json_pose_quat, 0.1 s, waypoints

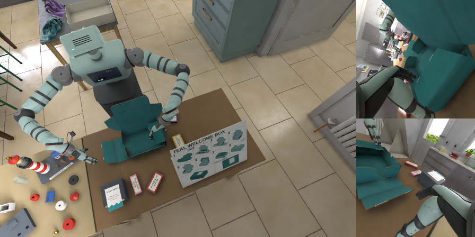R 596 -183 865, -19 28 -94, 88 47 -4, 81, tips 13 -10 103, 17 89 104, 3 89 106. L 606 225 882, 29 1 -96, -5 100 -1, 79, tips 13 8 103, 18 -85 105, 3 -82 105. Base. Camera 1029 251 1878, -44 10 -89, 29 96 -4
{"right": {"position": [0.596, -0.183, 0.865], "rotation": [0.156, -0.509, -0.843, -0.072], "gripper": 0.081, "thumb": [0.013, -0.010, 0.103], "index": [0.017, 0.089, 0.104], "middle": [0.003, 0.089, 0.106]}, "left": {"position": [0.606, 0.225, 0.882], "rotation": [0.147, -0.027, 0.989, 0.000], "gripper": 0.079, "thumb": [0.013, 0.008, 0.103], "index": [0.018, -0.085, 0.105], "middle": [0.003, -0.082, 0.105]}, "base": [0.000, 0.000, 0.000]}

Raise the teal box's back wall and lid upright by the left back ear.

{"right": {"position": [0.596, -0.183, 0.863], "rotation": [0.157, -0.509, -0.843, -0.072], "index": [0.018, 0.089, 0.104], "middle": [0.003, 0.090, 0.106]}, "left": {"position": [0.612, 0.234, 0.903], "rotation": [0.151, -0.028, 0.988, -0.001], "gripper": 0.077, "thumb": [0.012, 0.005, 0.104], "index": [0.018, -0.083, 0.106], "middle": [0.003, -0.084, 0.106]}, "base": [0.000, 0.000, -0.001]}
